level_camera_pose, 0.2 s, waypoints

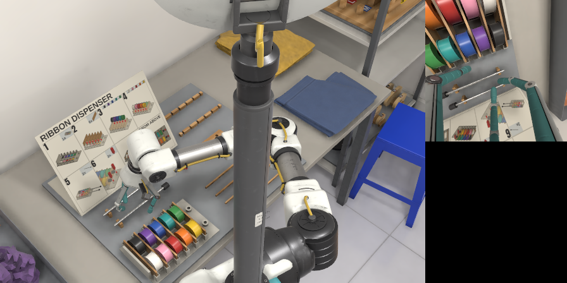R -269 1340 927, -29 96 2, -95 -29 7, 55, tips 0 -74 200, 10 5 199, -17 3 202. Base. Camera 1449, 0 75 66, 100 0 0
R433835482471596502405471507055t500500500i500500500m500500500 B500500500

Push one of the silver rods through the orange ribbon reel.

R443837495484599495406484469055i499500501m501500500
